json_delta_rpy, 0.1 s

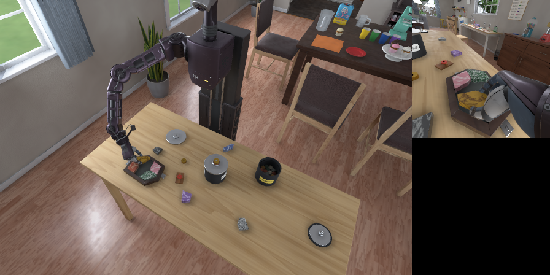R 501 -129 46, -33 41 -85, 78 63 0, 20, tips 13 17 104, 13 62 106, 5 38 53, -9 35 47, -18 35 43. Base. Camera 935 512 1049, -56 -33 -76, -53 85 2

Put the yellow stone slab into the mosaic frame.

{"arm": {"position": {"x": -0.1, "y": -0.1, "z": -2.2}, "grip": 0.06}}
